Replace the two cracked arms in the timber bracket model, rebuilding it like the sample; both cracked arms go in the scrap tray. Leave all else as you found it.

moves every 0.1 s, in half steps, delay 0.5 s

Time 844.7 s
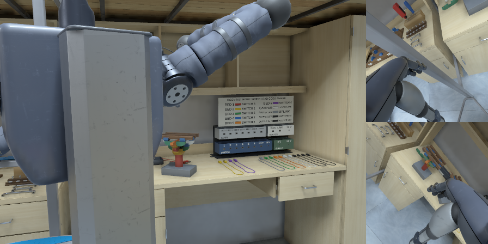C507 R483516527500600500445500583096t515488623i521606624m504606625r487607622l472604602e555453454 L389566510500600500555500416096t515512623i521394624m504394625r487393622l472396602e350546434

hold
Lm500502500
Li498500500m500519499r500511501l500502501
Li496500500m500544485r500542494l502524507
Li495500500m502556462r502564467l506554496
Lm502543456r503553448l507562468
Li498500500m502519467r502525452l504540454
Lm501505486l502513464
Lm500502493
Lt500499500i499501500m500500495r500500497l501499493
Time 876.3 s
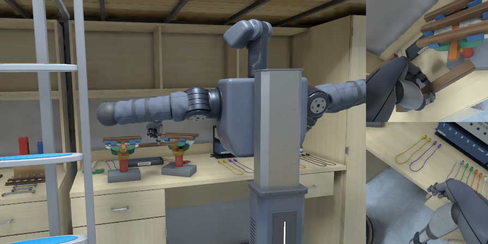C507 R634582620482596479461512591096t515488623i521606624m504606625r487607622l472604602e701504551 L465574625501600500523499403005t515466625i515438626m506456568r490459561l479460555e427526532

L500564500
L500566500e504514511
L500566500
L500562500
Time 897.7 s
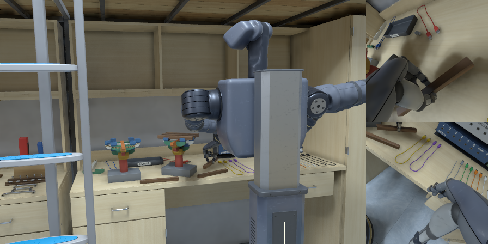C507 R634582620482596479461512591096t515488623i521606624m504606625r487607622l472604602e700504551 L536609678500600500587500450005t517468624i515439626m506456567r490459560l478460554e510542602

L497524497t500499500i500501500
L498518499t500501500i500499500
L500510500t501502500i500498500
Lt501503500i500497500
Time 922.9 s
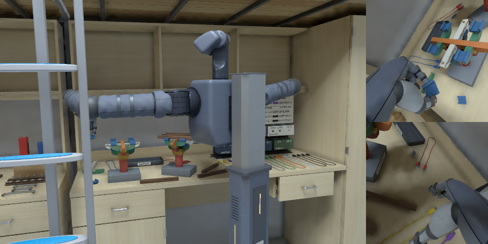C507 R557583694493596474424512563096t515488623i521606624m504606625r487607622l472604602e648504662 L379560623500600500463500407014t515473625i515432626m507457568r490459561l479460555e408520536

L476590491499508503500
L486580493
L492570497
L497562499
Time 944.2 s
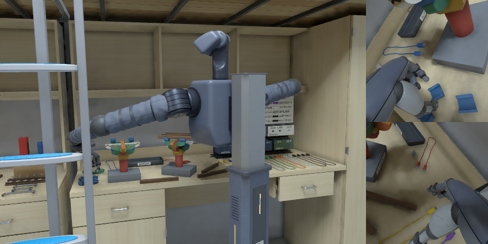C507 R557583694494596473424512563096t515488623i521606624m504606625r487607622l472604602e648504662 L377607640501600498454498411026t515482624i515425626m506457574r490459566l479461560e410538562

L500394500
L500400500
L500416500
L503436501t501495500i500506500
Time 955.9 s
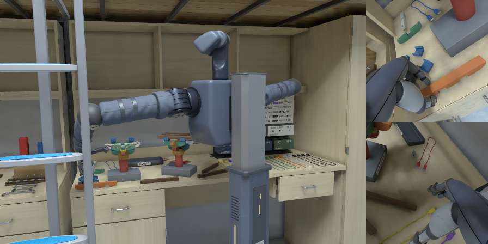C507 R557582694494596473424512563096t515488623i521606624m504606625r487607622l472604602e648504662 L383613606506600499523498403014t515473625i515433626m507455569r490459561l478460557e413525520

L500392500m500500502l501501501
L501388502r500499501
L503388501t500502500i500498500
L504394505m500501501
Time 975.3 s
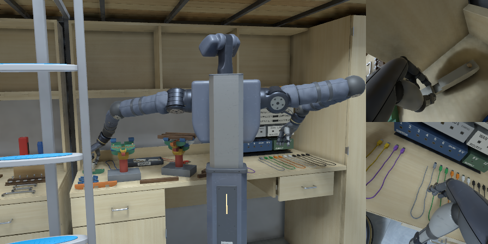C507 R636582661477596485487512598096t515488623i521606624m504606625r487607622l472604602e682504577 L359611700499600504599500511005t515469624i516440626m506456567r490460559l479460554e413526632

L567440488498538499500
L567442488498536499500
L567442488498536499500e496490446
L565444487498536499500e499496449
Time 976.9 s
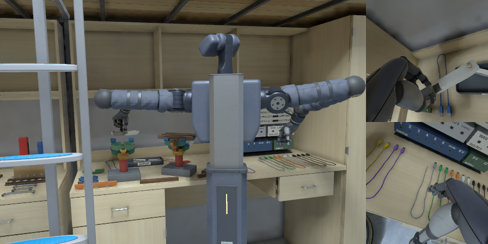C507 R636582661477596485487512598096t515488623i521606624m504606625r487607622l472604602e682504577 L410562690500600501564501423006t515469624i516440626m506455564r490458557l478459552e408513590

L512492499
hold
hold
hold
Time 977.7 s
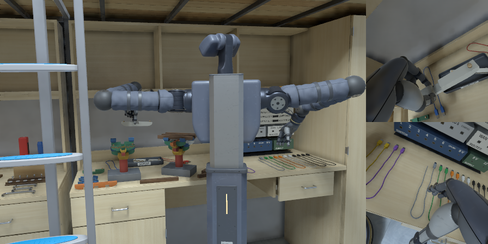C507 R636583661477596485487512598096t515488623i521606624m504606625r487607622l472604602e682504577 L426550687500600500538500408006t515469624i516440626m506455564r490458557l478459552e408514588

R497498501 L495500497 B500500556
B500500565
R499500502 L499500497 B500500571
R499500502 B500500573
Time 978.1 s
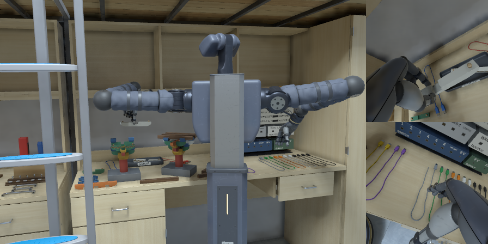C507 R633583665478596484483512598096t515488623i521606624m504606625r487607622l472604602e682504582 L422550682500600500542500409006t515469624i516440626m506455564r490458557l478459552e408514583

B500500571
B500500566
B500500558
R501500499 B500500547
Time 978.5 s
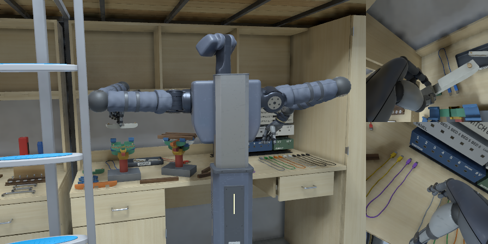C507 R615582680481596480465512593096t515488623i521606624m504606625r487607622l472604602e679505608 L404550657500600500558500418006t515469624i516440626m506455564r490458557l478459552e409514557

L501498501 B500500533
B500500518
R503500500 L501498504
R504500499
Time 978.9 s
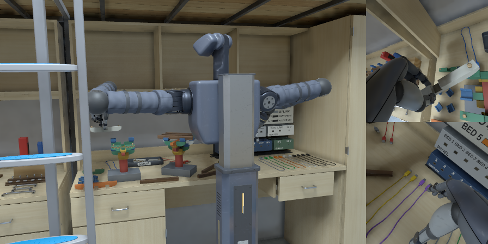C507 R593582693486596477447512584096t515488623i521606624m504606625r487607622l472604602e670505635 L391550628500600500573500432006t515469624i516440626m506455564r490458557l478459552e416514531

L501500502
R500500500
hold
hold
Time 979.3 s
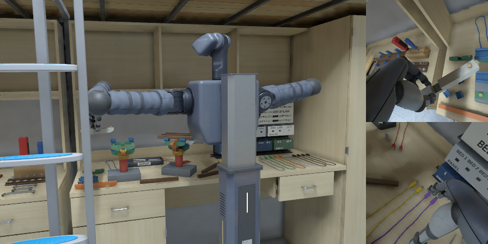C507 R585582696487596476442512580096t515488623i521606624m504606625r487607622l472604602e666505643 L388550618500600500577500436006t515469624i516440626m506455564r490458557l478459552e419514523

L507500505500504500500
L513502510503510500500
L523506520506518501500
L532508528507524502500
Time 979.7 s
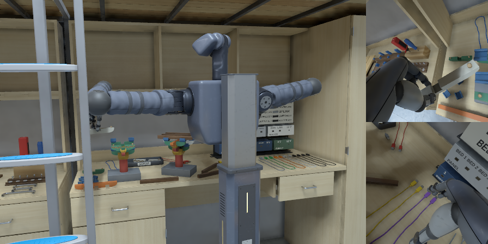C507 R586582695487596476442512580096t515488623i521606624m504606625r487607622l472604602e666504642 L388550619500600500577500436006t515469624i516440626m506455564r490458557l478459552e419514523

L540510535508530504500
L544510540510532503500
L545512541510534503500
L545512541510534503500
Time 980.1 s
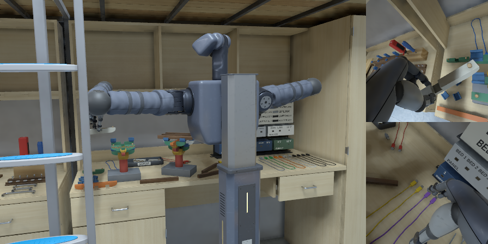C507 R586582695487596476442512581096t515488623i521606624m504606625r487607622l472604602e666504642 L391550621500600502572502431006t515469624i516440626m506455564r490458557l478459552e419514523

L545512541508534501500
L544512540508534501500
L541522536510532503500t502490497r500499500
L537534532510528503500
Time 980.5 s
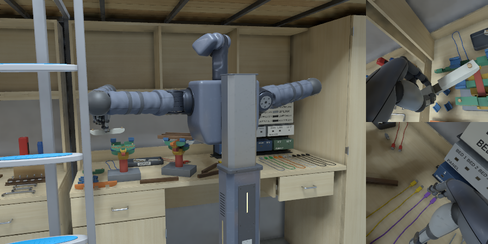C507 R586582695487596476442512581096t515488623i521606624m504606625r487607622l472604602e666504642 L398552628498600508557507418006t515469624i516440626m506455564r490458557l478459552e419514524

L524544522506518501500e491504512
L513550510503510500500e495504507
L502540503e497506502
L500526500e498504501
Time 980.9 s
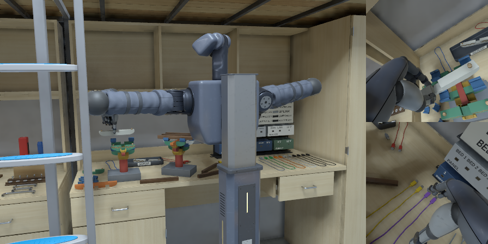C507 R586582695487596476442512581096t515488623i521606624m504606625r487607622l472604602e666504642 L409556638500599515532514406006t515469624i516440626m506455564r490458557l478459552e416514527

L500510500e500498503
hold
hold
L500500500
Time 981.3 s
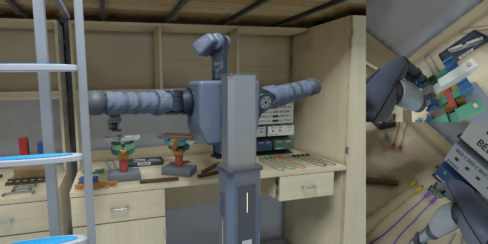C507 R586582696487596476442512580096t515488623i521606624m504606625r487607622l472604602e666504642 L413566641500598518523517404006t516468624i516440626m506455564r490458557l478459552e415515529

hold
hold
L500508497503502500500
L501518494504504502500
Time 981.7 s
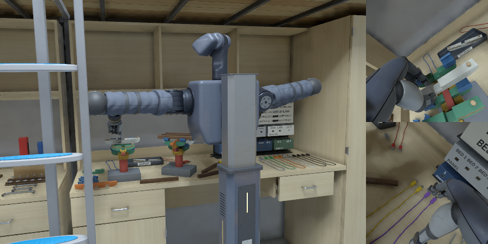C507 R586582695487596476442512581096t515488623i521606624m504606625r487607622l472604602e666504642 L413567641500598518523517404006t516468624i516440626m506455564r490458557l478459552e415515529

L499520496
L502516499
L502510499
L500504497497500500500
L498502501488500497500
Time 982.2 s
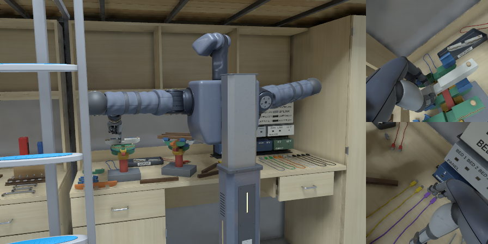C507 R586582695487596476442512580096t515488623i521606624m504606625r487607622l472604602e666504642 L413568641500598519522518404006t516468624i516440626m506455564r490458557l478459552e415515529

L499504508475500494500
R500500500 L499506511472500494500
L497506510478500494500t500491498
L498504504488500497500
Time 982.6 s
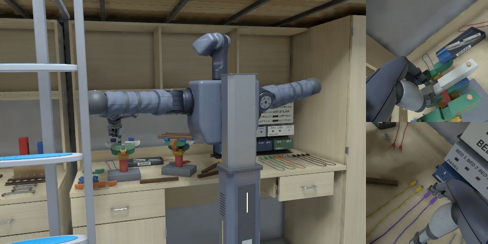C507 R586582696487596476442512581096t515488623i521606624m504606625r487607622l472604602e666504642 L413572640500598519521519404006t516468624i516440626m506455564r490458557l478459552e415514529

hold
L502498499
hold
hold
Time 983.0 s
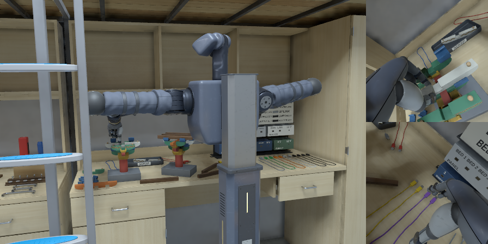C507 R586582696487596476442512581096t515488623i521606624m504606625r487607622l472604602e666504642 L412573641504600503521503402006t516468624i516440626m506455564r490458557l478459552e410515537

Lt500493498i501507498
Lt500498499i500502499
Lt500501500i500499500
Lt500502500i500498500
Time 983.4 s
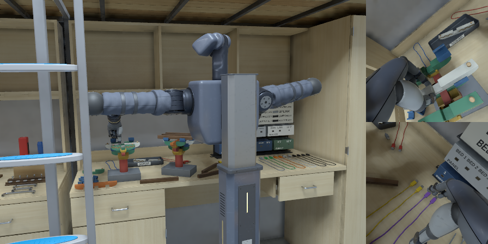C507 R586582695487596476442512581096t515488623i521606624m504606625r487607622l472604602e666504642 L412573641504600500521499402006t515468625i516440626m506455564r490458557l478459552e410516538

Lt500503500i500497500
Lt500504500i499496500
Lt500503500
Lt500501500m500499503r500500503l500501502
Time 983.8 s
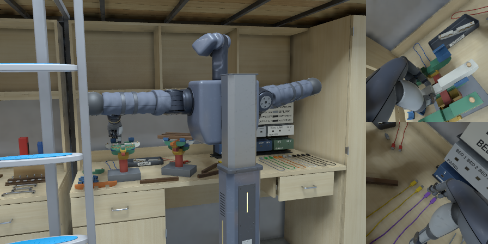C507 R586582695487596476442512581096t515488623i521606624m504606625r487607622l472604602e666504642 L412573642504600500521499402007t515469624i515439626m506455564r490458557l478459552e410516538

Lt500502500i500497500m500501507r500501504l500502505
L500492500i500497500m500501504
L500484500m500503505r500503504
L500474500m500501504r500502504l501500502
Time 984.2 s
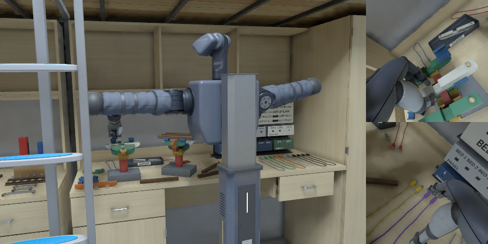C507 R586582695487596476442512581096t515488623i521606624m504606625r487607622l472604602e666504642 L412573642504600500521499402012t515473624i515436626m506455564r490458557l478459552e410516538

L500466500m500501504
L500454500r500500502l501500502
L500448500m500499502r500500502
L502456499r500499502l500500502
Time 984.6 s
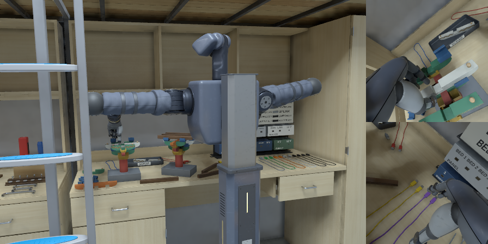C507 R586582695487596476442512581096t515488623i521606624m504606625r487607622l472604602e666504642 L412571642504600500521499402016t515475624i515432626m507456569r490459561l478461556e410515538

L501470494
L502486480498500501500
L504496466500500503500
L506500452501500504500e525504455
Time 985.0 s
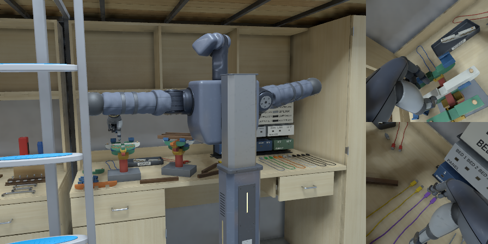C507 R586582695487596476442512581096t515488623i521606624m504606625r487607622l472604602e666504642 L412564642504600500521499402015t515475624i515431626m507457573r490460565l479461558e410515537

L507500447501498504500e532506447
L505502458501498504500e528502461
L503508475e519494475
L503522490e509496488
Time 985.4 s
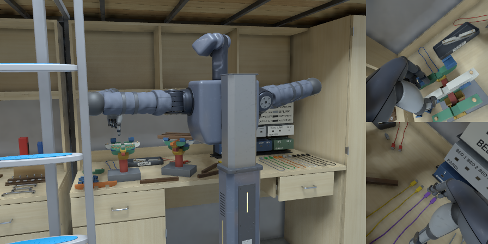C507 R586582696487596476442512580096t515488623i521606624m504606625r487607622l472604602e666504642 L413558639504600500521499402016t515475624i515431626m507456574r490460566l478461560e411515536

L502534499
L500534500
L499524498
L500512500
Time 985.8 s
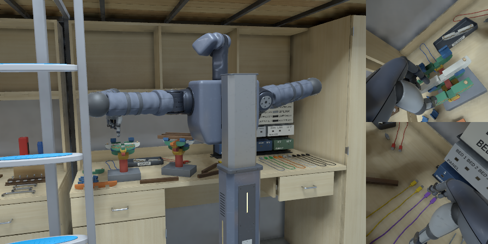C507 R586582695487596476442512580096t515488623i521606624m504606625r487607622l472604602e666504642 L414559629500600501522501403016t515475624i515431626m507456574r490460566l478461560e417516526

hold
hold
L500500500
hold
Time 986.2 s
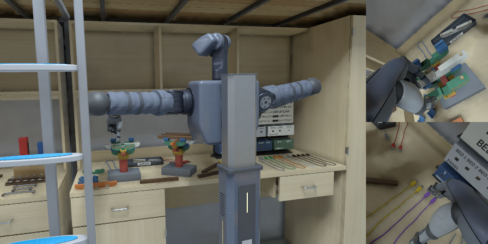C507 R586582695487596476442512581096t515488623i521606624m504606625r487607622l472604602e666504642 L414565629500600500522500403016t515475624i515431626m507456574r490460566l478461560e418515524

hold
hold
L499498498
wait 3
L500508500498500501500
L500516500
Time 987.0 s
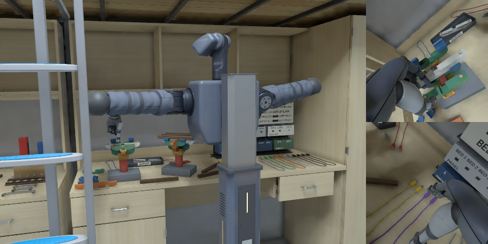C507 R586582695487596476442512581096t515488623i521606624m504606625r487607622l472604602e666504642 L414566629500600500522500403016t515475624i515431626m507456574r490460566l478461560e418514524

L500526500
L500532500t500495500i500506500
L502530499i500507500
L500520500t500495500i500508500
L500510500t500495500i501508500
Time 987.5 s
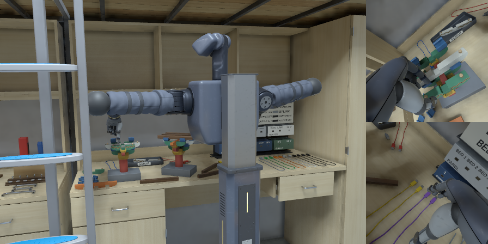C507 R586582695487596476442512581096t515488623i521606624m504606625r487607622l472604602e666504642 L414567629500600500522500403016t515475624i515431626m507456574r490460566l478461560e418514525

Lt500496500i501508500
Lt500498500i501504499
Lt501494498i501507497m500500498r500500498l501500499
Lt501492497i501508496m500500497r500500497l501500497
